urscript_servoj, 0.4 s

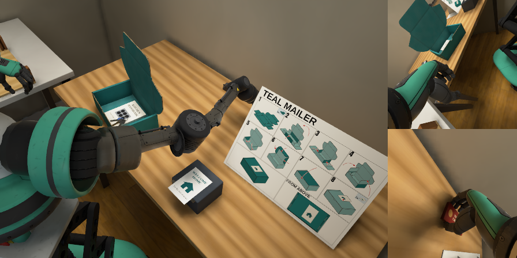R joints 64 51 -47 36 22 -60 32, 547 -701 16, -29 -33 -90, 69 -72 4, 49, tips 14 15 124, 20 80 125, 4 77 125, -12 71 122, -28 73 110. L joints 73 70 -64 102 113 -72 -55, 466 237 137, 0 -2 -100, -14 99 -2, 37, tips 15 -21 124, 21 -73 125, 4 -73 125, -13 -73 122, -28 -75 109. Torso joints 231. Base. Camera -320 -508 848, 68 8 -73, 12 -99 0
servoj([1.1148, 0.8818, -0.8196, 0.6355, 0.3878, -1.0405, 0.5664]) # right
rq_move(126) # right
set_thumb([0.014, 0.015, 0.124]) # right
set_index([0.020, 0.080, 0.125]) # right
set_middle([0.004, 0.077, 0.125]) # right
set_ring([-0.012, 0.071, 0.122]) # right
set_little([-0.028, 0.073, 0.110]) # right
servoj([1.2773, 1.2193, -1.1087, 1.7876, 1.9788, -1.2498, -0.9659]) # left
rq_move(155) # left
set_thumb([0.015, -0.021, 0.124]) # left
set_index([0.021, -0.073, 0.125]) # left
set_middle([0.004, -0.073, 0.125]) # left
set_ring([-0.013, -0.073, 0.122]) # left
set_little([-0.028, -0.075, 0.109]) # left
set_torso([0.231])
set_base([0.000, 0.000, 0.0000])

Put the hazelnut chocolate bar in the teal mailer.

servoj([1.1444, 0.8023, -0.8292, 0.6617, 0.3514, -1.0889, 0.5963]) # right
rq_move(165) # right
set_thumb([0.016, 0.032, 0.121]) # right
set_index([0.020, 0.071, 0.124]) # right
set_middle([0.005, 0.069, 0.123]) # right
set_ring([-0.013, 0.071, 0.122]) # right
servoj([1.2779, 1.2183, -1.1087, 1.7867, 1.9786, -1.2503, -0.9655]) # left
rq_move(156) # left
set_thumb([0.015, -0.020, 0.124]) # left
set_base([0.000, 0.000, 0.0005])
